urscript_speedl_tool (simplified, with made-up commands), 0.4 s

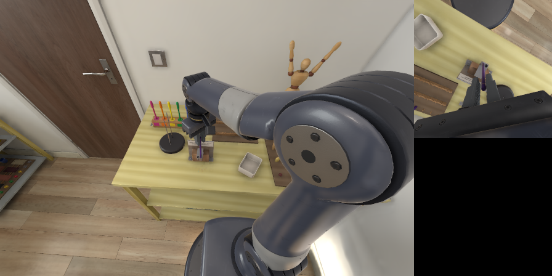R -25 454 370, -1 100 0, -75 0 -66, 14. Base. Head 4 50. Camera 662, 0 76 64, 100 0 0

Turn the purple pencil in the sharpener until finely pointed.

speedl(in_tool([0.001, 0.000, -0.005, 0.00, 0.01, -1.20]), a=5)
rq_move(222)
set_base([0.000, 0.000, 0.000])
set_head([0.00, 0.00])
